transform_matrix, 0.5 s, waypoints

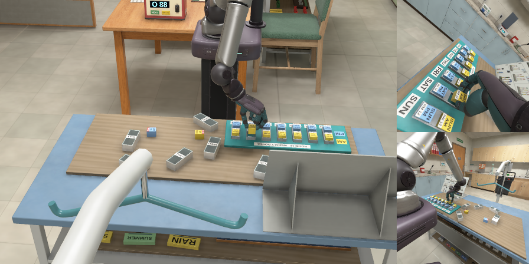R 480 159 77, 0 0 -100, -1 100 0, 21, tips 15 28 125, 24 64 126, 6 65 125, -10 43 56, -22 41 51. Base. Camera 1992 136 1037, -83 -9 -55, -11 99 0
matrix: -1.000 -0.015 0.002 0.480 -0.015 1.000 0.001 0.159 -0.002 0.001 -1.000 0.077; gripper: 0.021; thumb: 0.015 0.028 0.125; index: 0.024 0.064 0.126; middle: 0.006 0.065 0.125; ring: -0.010 0.043 0.056; little: -0.022 0.041 0.051
base: 0.000 0.000 0.000

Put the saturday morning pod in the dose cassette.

matrix: -1.000 0.012 -0.029 0.478 0.011 1.000 0.008 0.157 0.029 0.008 -1.000 0.065; gripper: 0.006; thumb: 0.017 0.043 0.121; index: 0.023 0.056 0.124; middle: 0.005 0.058 0.122
